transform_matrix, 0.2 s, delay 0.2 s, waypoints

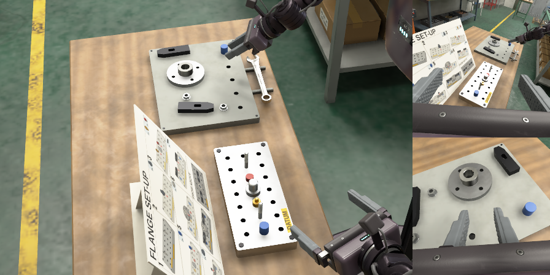R 325 -509 88, 64 -41 -65, -55 -84 0, 35. L 491 271 340, 11 -95 -28, -98 -15 13, 110. Base. Camera 901 826 1208, -24 -66 -71, -93 38 -4
right matrix: 0.543 -0.549 0.635 0.325 -0.361 -0.836 -0.413 -0.509 0.758 -0.005 -0.652 0.088; gripper: 0.035
left matrix: 0.164 -0.980 0.112 0.491 -0.261 -0.153 -0.953 0.271 0.951 0.127 -0.281 0.340; gripper: 0.110
base: 0.000 0.000 0.000

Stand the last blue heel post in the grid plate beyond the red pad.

right matrix: 0.544 -0.554 0.630 0.300 -0.364 -0.833 -0.417 -0.591 0.756 -0.002 -0.655 0.067
left matrix: 0.163 -0.980 0.113 0.491 -0.261 -0.153 -0.953 0.271 0.952 0.126 -0.281 0.340
